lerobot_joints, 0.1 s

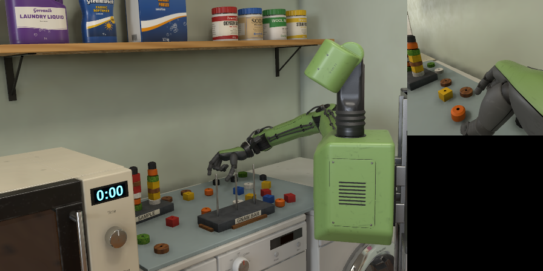R joints -25 101 74 41 129, 521 -492 78, 26 58 -77, 96 -8 27, 37, tips 15 11 124, 15 82 125, 6 44 74, -10 40 66. Torso joints 548. Base. Camera 44 1072 508, 32 -93 -17, -95 -31 -5
{"j1.pos": -25.0, "j2.pos": 100.6, "j3.pos": 73.8, "j4.pos": 41.3, "j5.pos": 128.7, "grip.pos": 38, "thumb_x.pos": 15.2, "thumb_y.pos": 11.2, "thumb_z.pos": 124.3, "index_x.pos": 15.2, "index_y.pos": 82.3, "index_z.pos": 125.2, "middle_x.pos": 5.9, "middle_y.pos": 43.7, "middle_z.pos": 74.2, "ring_x.pos": -10.1, "ring_y.pos": 40.1, "ring_z.pos": 66.0, "t1.pos": 548.5, "forward.pos": 0.0, "left.pos": 0.0, "turn_left.pos": 0.0}

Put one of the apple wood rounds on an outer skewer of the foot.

{"j1.pos": -25.0, "j2.pos": 100.5, "j3.pos": 73.8, "j4.pos": 41.3, "j5.pos": 128.7, "grip.pos": 38, "thumb_x.pos": 15.3, "thumb_y.pos": 11.2, "thumb_z.pos": 124.3, "index_x.pos": 15.3, "index_y.pos": 82.5, "index_z.pos": 125.2, "middle_x.pos": 6.0, "middle_y.pos": 43.3, "middle_z.pos": 73.8, "ring_x.pos": -10.1, "ring_y.pos": 40.2, "ring_z.pos": 65.7, "t1.pos": 548.5, "forward.pos": -0.1, "left.pos": 0.0, "turn_left.pos": 4.7}
